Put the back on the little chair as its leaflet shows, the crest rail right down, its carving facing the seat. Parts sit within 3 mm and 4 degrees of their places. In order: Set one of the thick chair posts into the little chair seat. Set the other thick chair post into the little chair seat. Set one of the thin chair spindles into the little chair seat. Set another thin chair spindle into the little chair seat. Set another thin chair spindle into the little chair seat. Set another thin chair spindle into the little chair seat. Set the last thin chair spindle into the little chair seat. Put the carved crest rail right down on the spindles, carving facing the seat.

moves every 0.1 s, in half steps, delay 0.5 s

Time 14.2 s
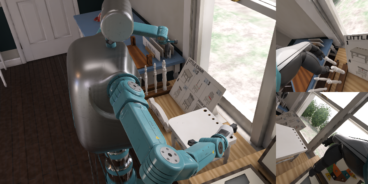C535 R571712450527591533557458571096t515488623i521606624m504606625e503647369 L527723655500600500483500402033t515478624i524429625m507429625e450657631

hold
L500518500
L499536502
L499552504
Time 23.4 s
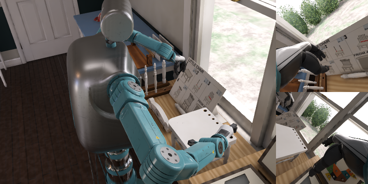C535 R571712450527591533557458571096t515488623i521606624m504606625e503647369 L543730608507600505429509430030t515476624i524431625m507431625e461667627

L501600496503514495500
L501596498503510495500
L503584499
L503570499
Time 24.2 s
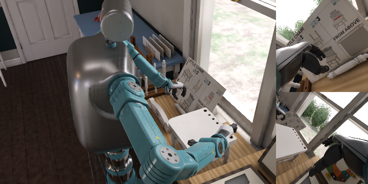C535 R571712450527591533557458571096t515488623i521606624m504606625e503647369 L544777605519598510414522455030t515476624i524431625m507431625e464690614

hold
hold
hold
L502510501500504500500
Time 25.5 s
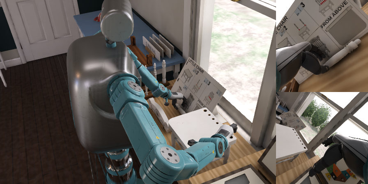C535 R571712450527591533557458571096t515488623i521606624m504606625e503647369 L544794605519598508410521461030t515476624i524431625m507431625e467698605

L502502501
Lm500498501
hold
hold
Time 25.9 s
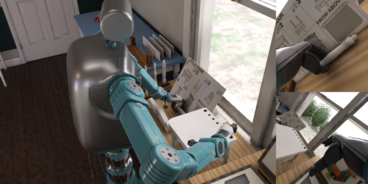C535 R571712449527591533557458571096t515488623i521606624m504606625e503647369 L543798605519598508410521462029t515476624i524431625m507432625e467700602

Lt500496500i500504500m500503500
Lt500495500i500505500m500505500
Li500505500m500505500
Lt500496500i500505500m500505500
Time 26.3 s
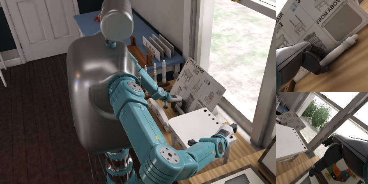C535 R571712449527591533557458571096t515488623i521606624m504606625e503647369 L543798605520598509410521462030t515476624i524431625m507432625e467700602

Lt500502500i500505500m500505500
Lt500499500i500501500m500501500
Lt501492498i499502499m500502499
Lt501484496i499504498m500504498
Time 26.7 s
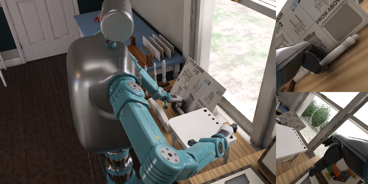C535 R571712450527591533557458571096t515488623i521606624m504606625e503647369 L543798605519598508410521462023t515473624i524435625m507435625e467700602

Lt501483495i499506498m499506497
Li499508498m499508497
hold
hold
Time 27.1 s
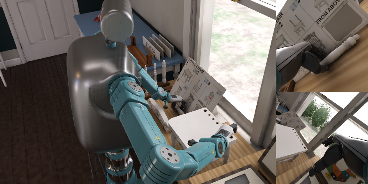C535 R571712450527591533557458571096t515488623i521606624m504606625e503647369 L543798605519598508410521462020t515473624i524437626m507438626e467700602

L498482499
L498464499
L496448499e488464545
L494436498e488456550
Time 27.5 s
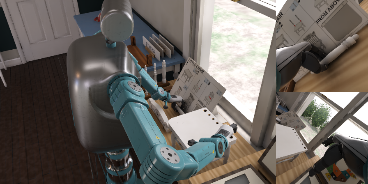C535 R571712450527591533557458571096t515488623i521606624m504606625e503647369 L543798605519598508410521462018t515470624i524437626m506438625e467700602

L494426498
L495424497
L495430497
L494438498
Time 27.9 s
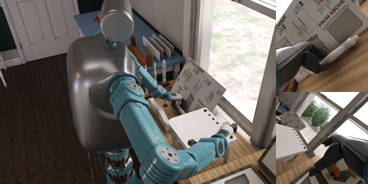C535 R571712450527591533557458571096t515488623i521606624m504606625e503647369 L543791605520598509410521462018t515470624i524437626m506438625e465696608

L497452501
L498468499
L498482499
L500494500
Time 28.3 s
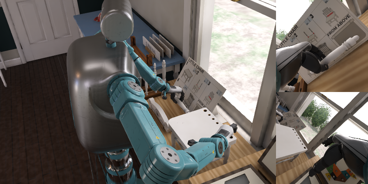C535 R571712450527591533557458571096t515488623i521606624m504606625e503647369 L541776604519598509410521462018t515470624i524437626m506438625e461687617

hold
hold
L500480500
L500456500e498470518
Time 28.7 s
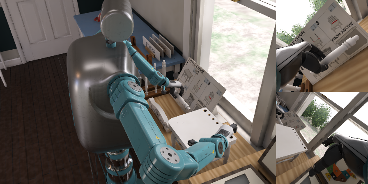C535 R571712450527591533557458571096t515488623i521606624m504606625e503647369 L541768604519598508410521462018t515470624i524437626m506438625e459682620

L500432500
L500418500
L500404500
L500394500
L501388498500502500500
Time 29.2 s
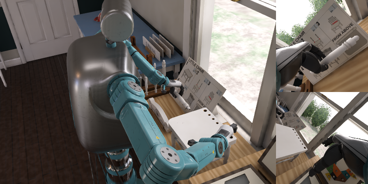C535 R571712450527591533557458571096t515488623i521606624m504606625e503647369 L541765604520598508410521462018t515470624i524437626m506438625e459679622

L502388497504504498500
L502394487515512493500
L504402476522520489500e492466509
L508416464525524488500
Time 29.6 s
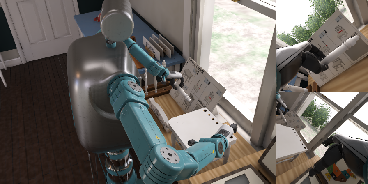C535 R571712450527591533557458571096t515488623i521606624m504606625e503647369 L541747604520598509410521462018t515470624i524437626m506438625e455669627

L512430455528524488500
L514446447528524488500
L515460442526524486500
L517472439526524486500
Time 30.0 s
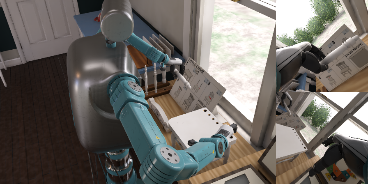C535 R571712450527591533557458571096t515488623i521606624m504606625e503647369 L541723602524596514409527469018t515470624i524437626m506438625e451660630

L516480438526524486500
L516488438526524486500
L515494440526524486500e538526483
L516498441527524485500e538524483
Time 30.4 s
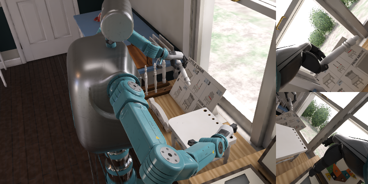C535 R571712450527591533557458571096t515488623i521606624m504606625e503647369 L544709593536589528408540492018t515470624i524437626m506438625e455661630

L515502442527524485500
L515504442526524486500
L515502442526524486500
L514502444526524486500
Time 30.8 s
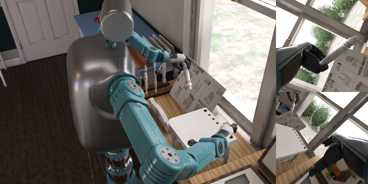C535 R571712450527591533557458571096t515488623i521606624m504606625e503647369 L548704580551578537414548517018t515470624i524437626m506438625e463667626

L514502444526524486500
L514504444528526488500e532510481
L514504444528526488500e532506481
L517502444526524486500t501486496i499509497e531508480
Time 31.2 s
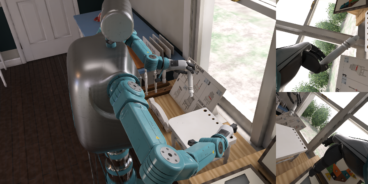C535 R571712450527591533557458571096t515488623i521606624m504606625e503647369 L552704567565564541424550542018t515470624i524437626m506438625e470673622

L517502444526524486500e532508478
L517502444525524488500e532506478
L516502441525524488500e533504477
L517502439526524486500e536502476
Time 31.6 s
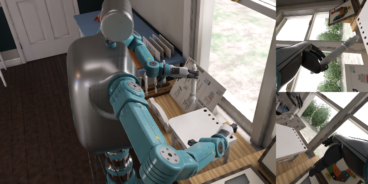C535 R571712450527591533557458571096t515488623i521606624m504606625e503647369 L556704555578548539439546565018t515470624i524437626m506438625e477676618

L518504438526524486500e538500473
L520502436526524486500e539498471
L520500431528524488500e544494467
L522502425528524488500e549492461
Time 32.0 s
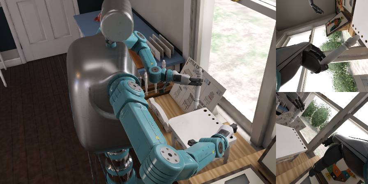C535 R571712450527591533557458571096t515488623i521606624m504606625e503647369 L560704543588533533456537582018t515471624i524438625m506438625e484677613

L526502419525524488500e552492453
L530502409522522489500e555492441
L537504404518518491500
L552506410511510495500
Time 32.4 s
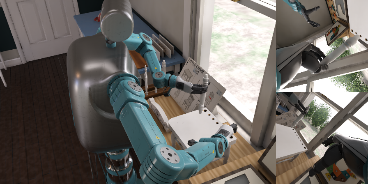C535 R571712450527591533557458571096t515488623i521606624m504606625e503647369 L564704530595519523472524593018t515471624i524438625m506438625e490677608

L566514421
L571520446e530506428
L568522471
L556518490
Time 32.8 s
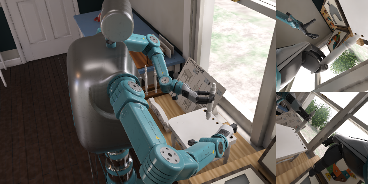C535 R571712450527591533557458571096t515488623i521606624m504606625e503647369 L571704509600506508492506600018t515471624i524438625m506438625e504676594

L538516497
L522510500
hold
hold
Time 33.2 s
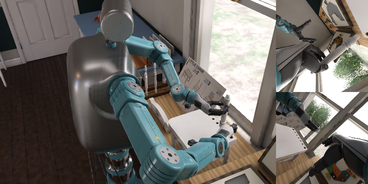C535 R571712449527591533557458571096t515488623i521606624m504606625e503647369 L584707495600504505495503600018t515471624i524438625m506438625e511678578

hold
L499502502
L500506500
L502510501501500498500
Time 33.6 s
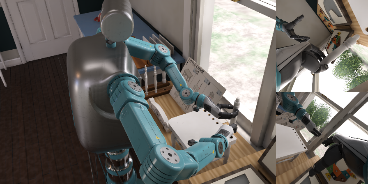C535 R571712450527591533557458571096t515488623i521606624m504606625e503647369 L592710494600504505495503600018t515471624i524438625m506438625e511679575

L502510501
L500512500499500497500
L500510500
L500510500499500497500
L500510500
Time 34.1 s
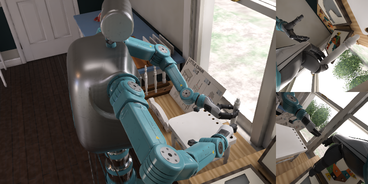C535 R571712450527591533557458571096t515488623i521606624m504606625e503647369 L592711494600504505495503600018t515471624i524438625m506438625e511680574

L500512500
L502510501498500499500
L502510501
L500512500
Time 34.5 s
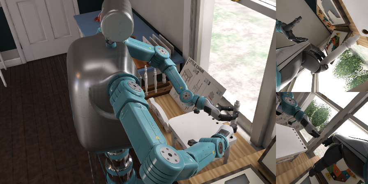C535 R571712450527591533557458571096t515488623i521606624m504606625e503647369 L592713494600503505495503600018t515471624i524438625m506438625e510681574

L500512500
L500512500
L500512500501500498500
L500512500
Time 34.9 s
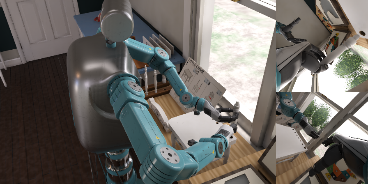C535 R571712450527591533557458571096t515488623i521606624m504606625e503647369 L592715494600502505495504600018t515471624i524438625m506438625e509684573

L500512500
L500512500
L500512500
L500512500
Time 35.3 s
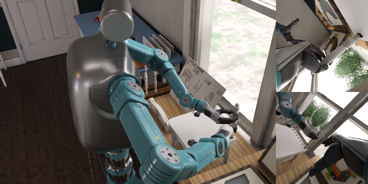C535 R571712450527591533557458571096t515488623i521606624m504606625e503647369 L592718494600501505495504600018t515471624i524438625m506438625e508685571

L500512500
L500510500
L500508500
hold
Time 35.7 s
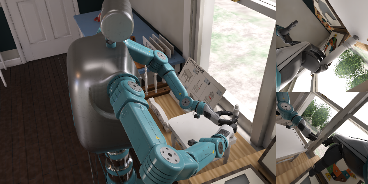C535 R571712450527591533557458571096t515488623i521606624m504606625e503647369 L592721494600501505495503600018t515471624i524438625m506438625e508686570

Lt503485496i498508497m500508496
hold
hold
Lt501492498i499504499m500504499
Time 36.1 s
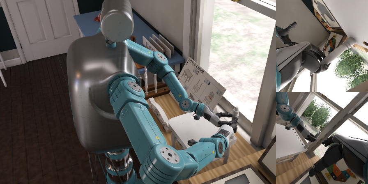C535 R571712450527591533557458571096t515488623i521606624m504606625e503647369 L592723494600501505495503600018t515471624i524438625m506438625e507687569

L499500502t500499500i501500500m500500501
Lt500501500i501499500m500499500
L500498500t500501500i500498500m500498500
Lt500502500i500498500m500498500
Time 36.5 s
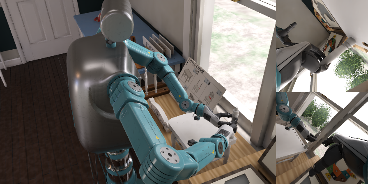C535 R571712450527591533557458571096t515488623i521606624m504606625e503647369 L592723494600501505495503600017t515471624i523438625m507439625e507687569

L500496500t500502500i500497500m500497500
L490496500t500505500i500494500m500493500e502494508
L478494500t501503500
L468494497t501502500
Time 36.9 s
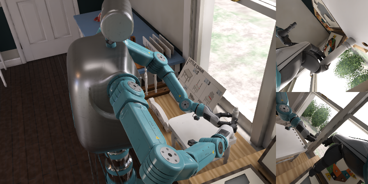C535 R571712450527591533557458571096t515488623i521606624m504606625e503647369 L592723494600501505495503600021t514473624i524437625m507437626e507687569

L461492500
L450490509
L440486524
L439480558494496501500e473496571
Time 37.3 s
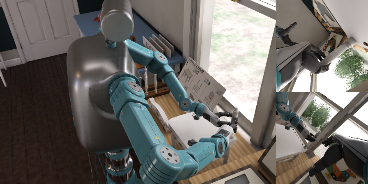C535 R571712450527591533557458571096t515488623i521606624m504606625e503647369 L590722494600501505495503600029t514476624i524432625m507432626e507687571

L448476590488488499500e463492586
L462474612478480500500e450496584
L471474623471472500500e440502578
L477470630466464501500e437504568
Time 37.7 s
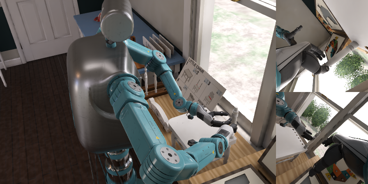C535 R571712449527591533557458571096t515488623i521606624m504606625e503647369 L581720495600501505495503600032t515477624i524430625m507429626e504688579

L479472631461460500500e439506558
L480472629457456500500e441504547
L480472629456454501500e444502539
L479474626454452500500e449502533
